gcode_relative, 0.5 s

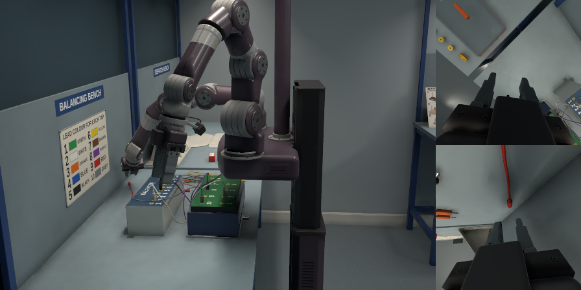R 617 -446 65, 33 -68 -66, 89 45 -2, 31. L 248 444 339, 21 14 -97, 58 -82 1, 50. Base. Camera -28 1541 696, 12 -96 -24, -99 -12 -2

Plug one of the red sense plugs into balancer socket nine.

T1 G91 G1 X2.1 Y0.4 Z-7.9 A0.1 B-0.2 C0.4 S30.8
